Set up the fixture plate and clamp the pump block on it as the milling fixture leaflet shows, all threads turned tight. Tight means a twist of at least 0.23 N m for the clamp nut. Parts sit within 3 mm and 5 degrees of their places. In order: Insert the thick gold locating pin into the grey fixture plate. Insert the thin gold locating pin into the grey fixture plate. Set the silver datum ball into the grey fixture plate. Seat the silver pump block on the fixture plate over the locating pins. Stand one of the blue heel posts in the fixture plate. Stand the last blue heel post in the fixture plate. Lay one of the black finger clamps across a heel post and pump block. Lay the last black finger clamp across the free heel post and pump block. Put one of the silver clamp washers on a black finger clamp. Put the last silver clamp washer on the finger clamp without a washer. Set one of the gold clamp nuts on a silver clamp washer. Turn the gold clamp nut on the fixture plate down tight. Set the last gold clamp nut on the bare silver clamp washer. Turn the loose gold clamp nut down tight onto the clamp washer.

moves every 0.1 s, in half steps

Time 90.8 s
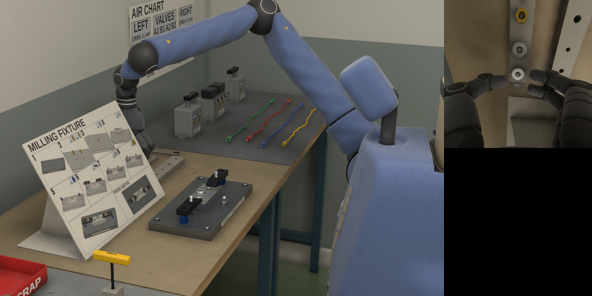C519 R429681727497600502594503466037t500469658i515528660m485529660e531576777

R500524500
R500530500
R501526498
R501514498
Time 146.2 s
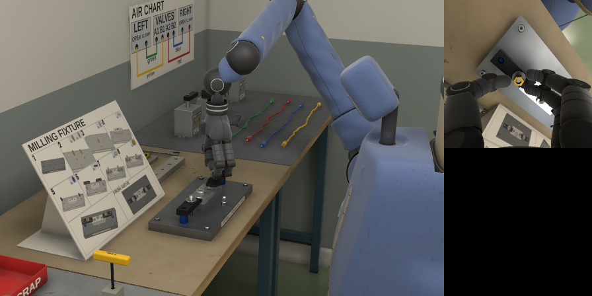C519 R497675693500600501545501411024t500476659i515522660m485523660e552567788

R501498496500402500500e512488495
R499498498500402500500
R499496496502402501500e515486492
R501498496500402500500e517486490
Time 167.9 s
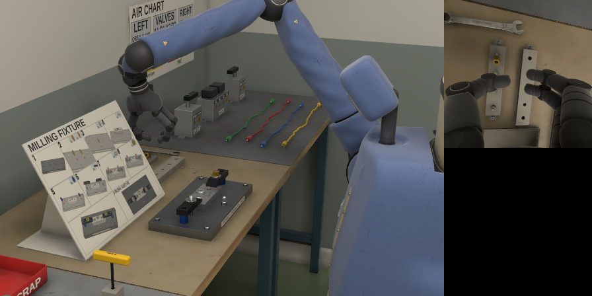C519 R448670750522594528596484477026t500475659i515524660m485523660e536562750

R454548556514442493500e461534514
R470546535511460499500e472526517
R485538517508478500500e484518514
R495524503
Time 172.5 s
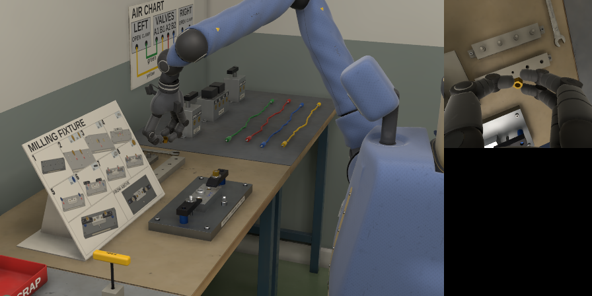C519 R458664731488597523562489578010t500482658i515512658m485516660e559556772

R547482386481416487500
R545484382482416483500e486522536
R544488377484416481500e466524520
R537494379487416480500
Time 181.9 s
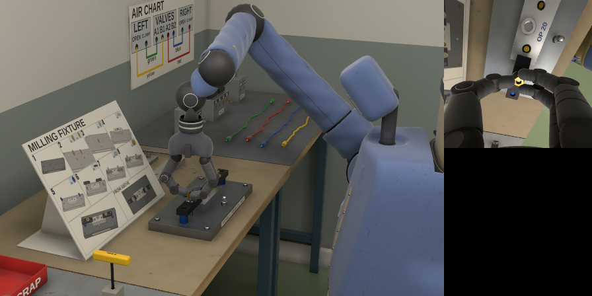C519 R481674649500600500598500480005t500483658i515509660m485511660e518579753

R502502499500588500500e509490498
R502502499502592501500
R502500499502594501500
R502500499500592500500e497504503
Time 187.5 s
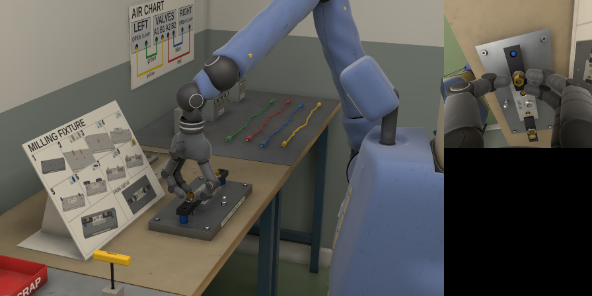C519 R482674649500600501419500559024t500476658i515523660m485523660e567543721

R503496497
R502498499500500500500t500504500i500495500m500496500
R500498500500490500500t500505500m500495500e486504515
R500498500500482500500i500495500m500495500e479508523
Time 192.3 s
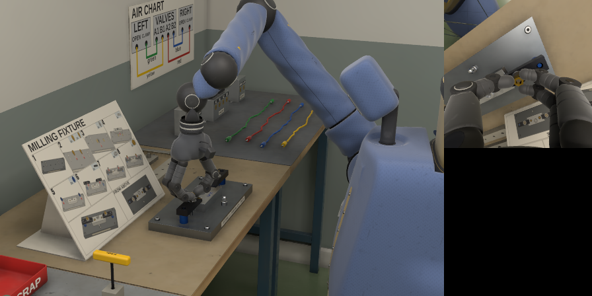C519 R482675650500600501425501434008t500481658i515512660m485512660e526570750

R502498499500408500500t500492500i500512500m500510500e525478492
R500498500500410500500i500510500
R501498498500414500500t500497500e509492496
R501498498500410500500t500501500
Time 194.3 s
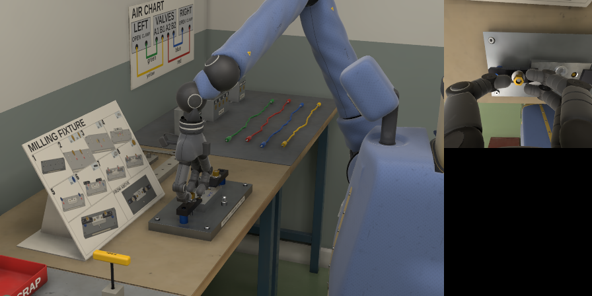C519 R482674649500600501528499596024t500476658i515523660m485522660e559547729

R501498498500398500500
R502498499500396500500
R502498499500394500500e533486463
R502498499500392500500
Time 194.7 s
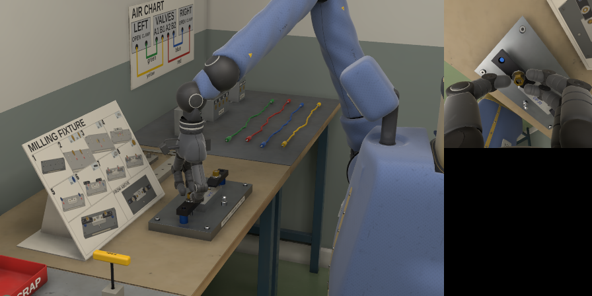C519 R482674649500600501452499588024t500476658i515523660m485522660e567543721

R502498499500396500500
R502498501500416500500e509498490
R502498499500442500500e488504515
R500498500500470500500
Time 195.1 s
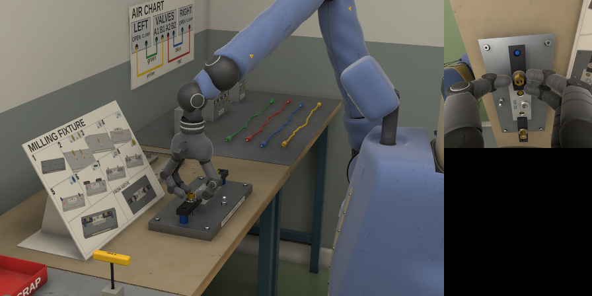C519 R482674649500600501410500543024t500476658i515523660m485522660e570542718

R501498498500490500500
hold
hold
R502500499500498500500t500505500i500496500m500496500e489504509
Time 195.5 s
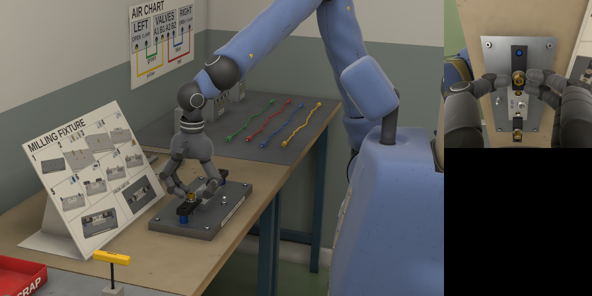C519 R482674649500600501408500539024t500476658i515523660m485522660e569542719

R502500499500496500500m500495500e483506516
Rt500505500i500496500e483506518
R501498498t500503500i500496500m500495500e483506516
Rt500503500i500496500m500495500e483506516
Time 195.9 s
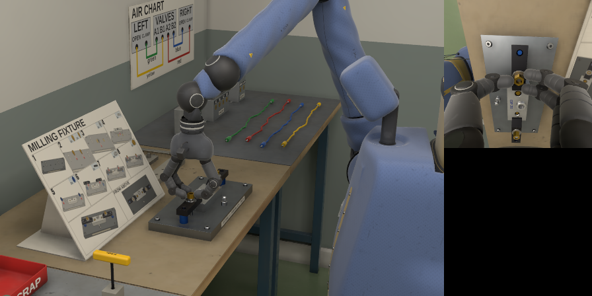C519 R482674649500600501407500537014t500481658i515519660m485517660e566543722

Ri500496500m500495500e481506516
Rt500503500i500496500m500495500e481506516
R501498498500508500500t500498500i500496500m500495500e475510522
R501500498500544500500i500496500m500495500e453522545
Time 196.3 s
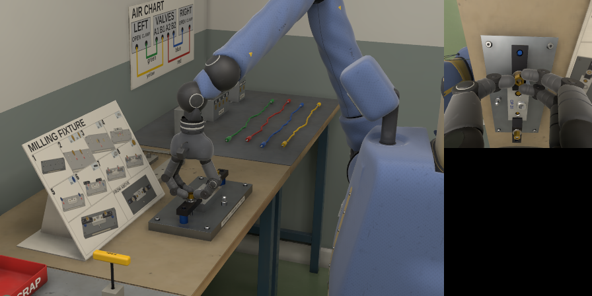C519 R482674649500600500408500539007t500483659i515514660m485512660e563545726

R501500498500580500500i500496501m500501500
R501500498500598500500i500495501m500501500
R501498496502602501500i500495500
R501500496502602501500t500502499i500500499m500498499
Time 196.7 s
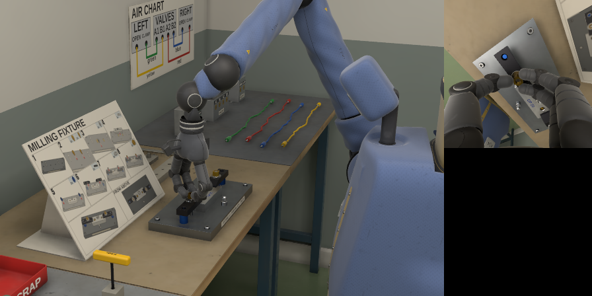C519 R482674649500600500452500588008t500480659i515510661m485512660e553550735

R501500496500604500500t500504498i500499498m500496498
R501500496500604500500t500506498i500498498m500495498
R501500496500602500500t500506498i500496498m500494498e464526519
R501500496500602500500
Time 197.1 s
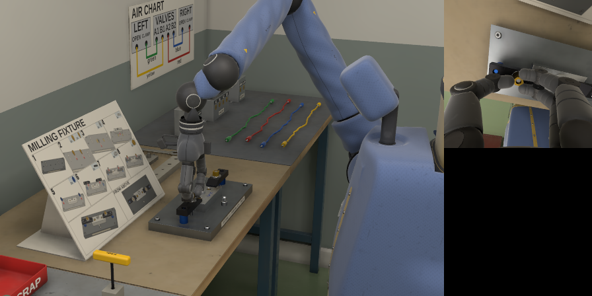C519 R481674649500600500527500596006t500482658i515510660m485511660e544555741

R501500498500602500500
R501500498500604500500i500496498m500495497e462526517
R501502498502604501500t500505498
R501502498502602501500
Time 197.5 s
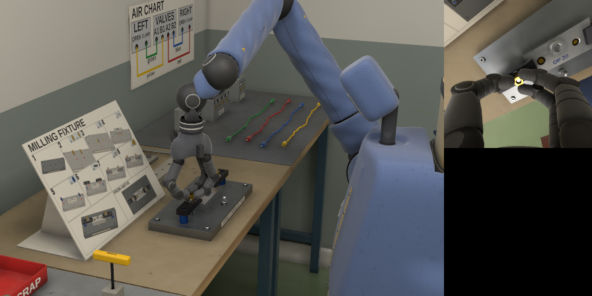C519 R481675649500600501587500550005t500483658i515510660m485510660e537561745

R501500498500602500500e467528516
R500500500500600500500
R502500501500596500500e474524512
R502500499500590500500e486512505
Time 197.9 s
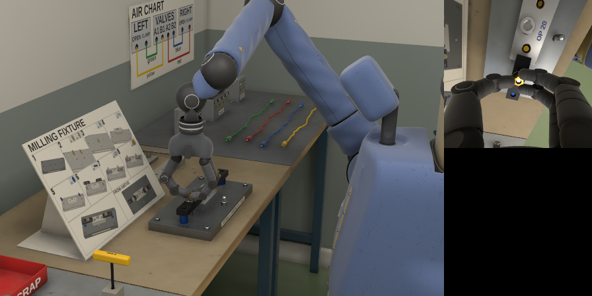C519 R481675649500600501598500478005t500483658i515510660m485511660e531566749

R502500499500586500500
R502500499500588500500e479518509
R502500501500594500500
R502500499500598500500e475524510
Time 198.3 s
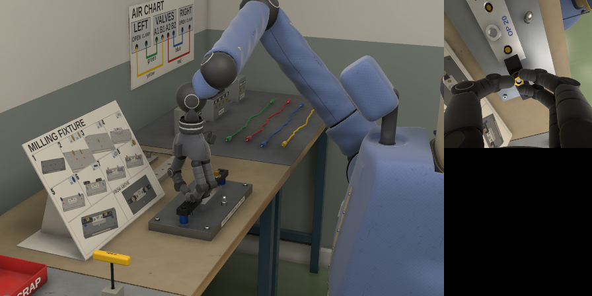C519 R481675649500600500562500422005t500483658i515510660m485511660e527569751

R502500499500598500500
R502500499500598500500
R502500499500598500500e476524506
R502500499501598498500
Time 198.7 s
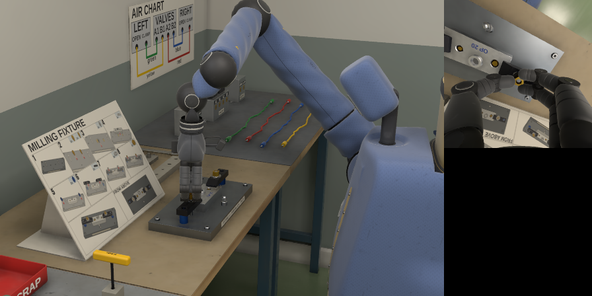C519 R482675650500600500493500400005t500483658i515510660m485511660e522575753

R503500497500598500500i500497499m500494497e477522502
R503500497500598500500
R503500497500586500500e494506498
R503500497501568498500e519478491
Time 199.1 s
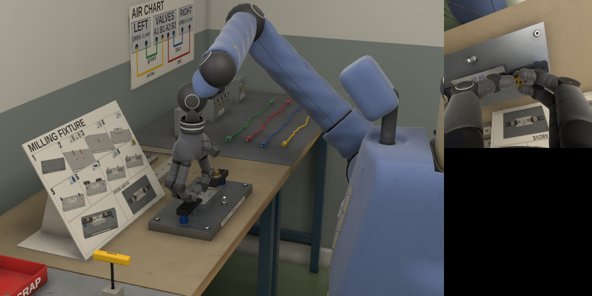C519 R482675650500600500431500428004t500483658i515510660m485510660e518578754

R503500497502542501500e526472488
R502500499500516500500
hold
hold
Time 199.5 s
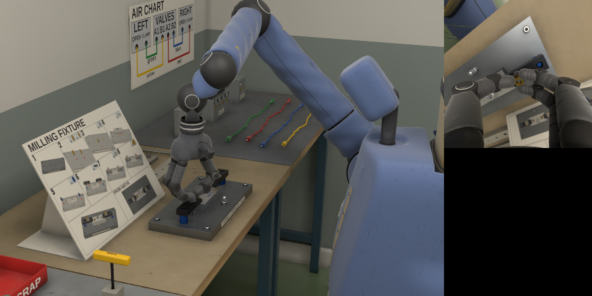C519 R482675650500600500418500443004t500483658i515510660m485511660e522575753

Rt500503499i500498499m500496498e508492494
R501500496t500501500i500499500m500499500e515484492
R501500496500500500500t500499500i500501500m500501500e519480491
R502500499500494500500t500498500i500503500m500503500e517482492
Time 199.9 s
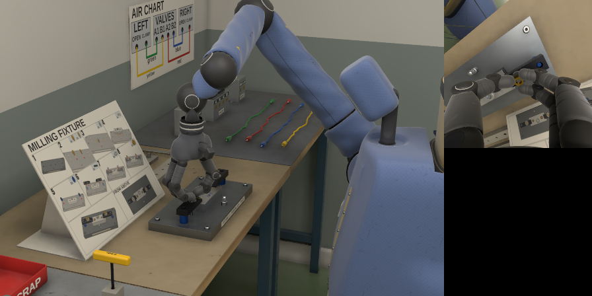C519 R482675650500600501418501443005t500483658i515510660m485511660e525572751

R501500498500458500500t500496500i500504500m500504500e519482493
R501498498500420500500t500495500i500506500m500506500
R501498498500408500500t500492500i500512500m500510500
R501498498500412500500t500496500i500509500
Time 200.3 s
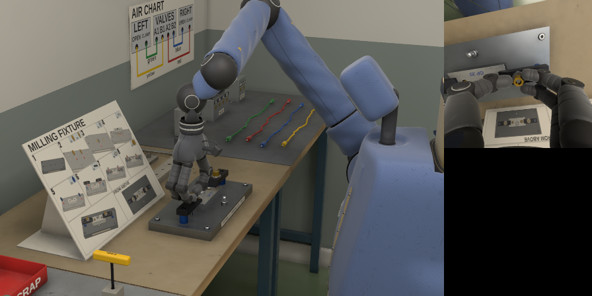C519 R482675650501600501453501412017t500477658i515517660m485517660e529568750

R501498498500414500500t500499500
R501498498500410500500t500501500
R501498498500404500500
R501498498500402500500e525478486
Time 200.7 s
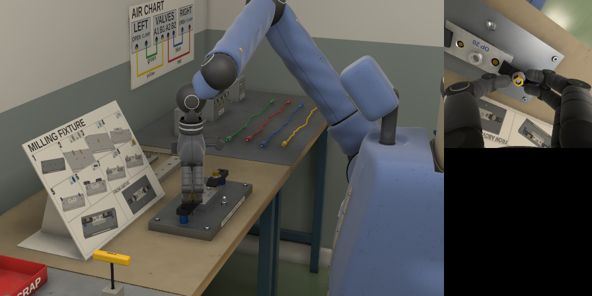C519 R482675650501600501519500402024t500476658i515523660m485523660e533564748

R501498498499402502500
R501496496499400502500
R501498496500398500500e530476479
R499498496502398501500
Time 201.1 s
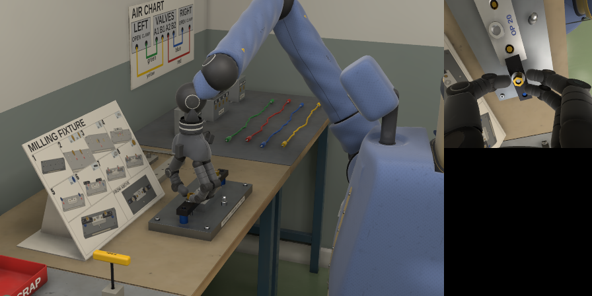C519 R481675649501600500581500441024t500476658i515523660m485523660e539559744

R501498496502398501500
R501498498500398500500e532478480
R501498498500398500500
R503498497500398500500
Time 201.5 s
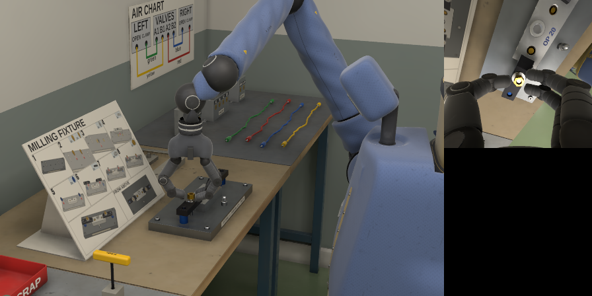C519 R481675649500600501599499514024t500476658i515523660m485523660e547553738

R503498497500398500500e533478476
R501496496498396499500
R503496497500396500500e535480472
R502498499500398500500
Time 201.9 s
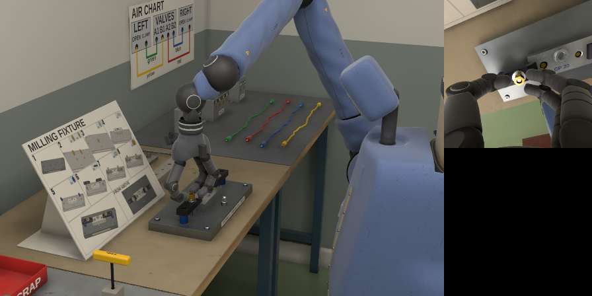C519 R481675649500600501561499580024t500476658i515523660m485523660e555549732

R502498499500398500500e535482470
R502498499500398500500
R502496499500396500500
R502498499500396500500e534486468
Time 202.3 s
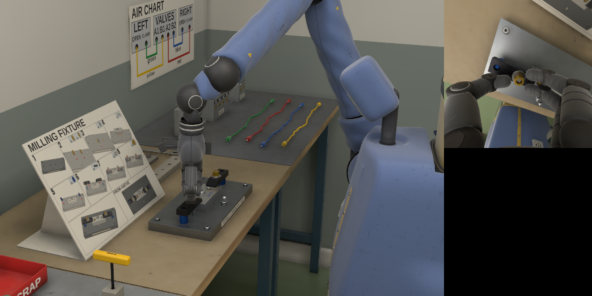C519 R482675649500600501488499599024t500476658i515523660m485523660e562545725

R502498499498394499500
R502498499500392500500e533488461
R502498501500396500500
R502496499500416500500e509496488
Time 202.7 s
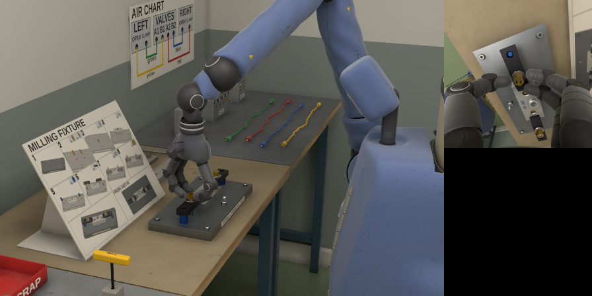C519 R482675649500600501421499561024t500476658i515523660m485523660e570542717

R502498499500442500500e487504517
R500498500500470500500
R501500498500490500500
hold
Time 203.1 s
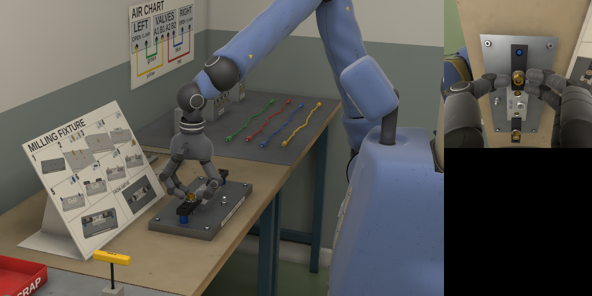C519 R482675650500600501407500537024t500476658i515523660m485523660e569543719

R503498497
R502498499500500500500t500505500i500496500m500496500
R502498499500494500500i500495500m500495500e490502508
R501498498500490500500t500505500i500495500m500495500e486504513
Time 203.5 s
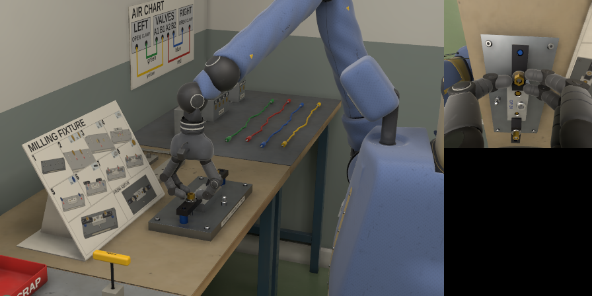C519 R482675649500600501406500535018t500479658i515520660m485520660e569543719

R501498498500492500500t500503500i500495500m500495500e484506514
Rt500503500i500495500m500495500e484506514
Ri500495500m500495500e483506516
Rt500503500i500495500m500495500e481508516
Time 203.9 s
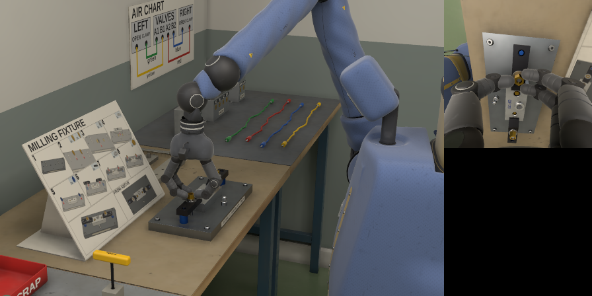C519 R482675649500600500405500532010t500483659i515515660m485514660e566544723

R501500498500502500500t500498500i500495500m500495500e482508514
R501500496500508500500i500499500m500495500e476510520
R501500496500544500500t500500499m500499500e451522545
R501498498500580500500t500503499i500499499m500499499
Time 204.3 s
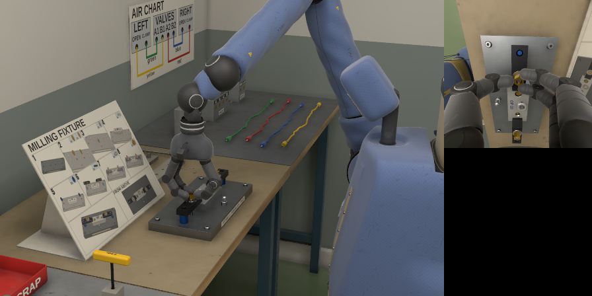C519 R482675649500600500410500544008t500481659i515512660m485511661e560546729

R501498498500600500500t500505498i500497498m500498497
R501498496502604501500t500506498i500496498m500497498
R501500496502604501500m500497498
R501500498500604500500m500496499
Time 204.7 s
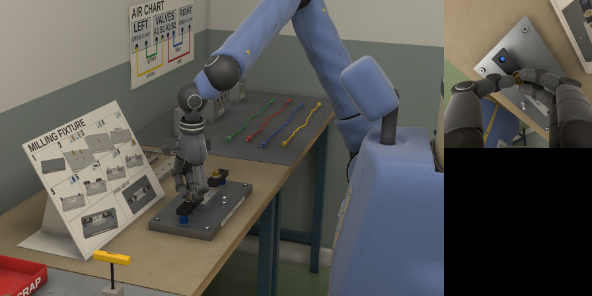C519 R482675649500600501466499594005t500484658i515511660m485511660e551551736

R499500498500604500500
R499500498500604500500t500505498
R499500498500604500500e464526519
R501500498500602500500
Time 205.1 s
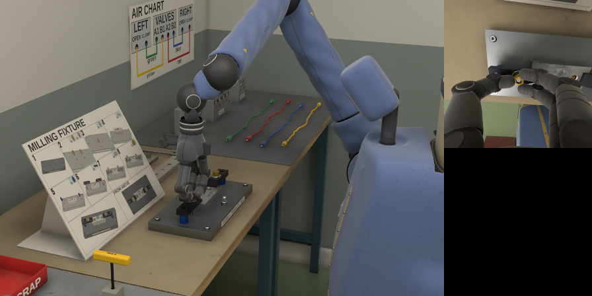C519 R481675649500600500542500591005t500484659i515511660m485510660e542557742

R501502498500600500500
R501502498500600500500e465526515
R500500500502600501500
R500502500502600501500
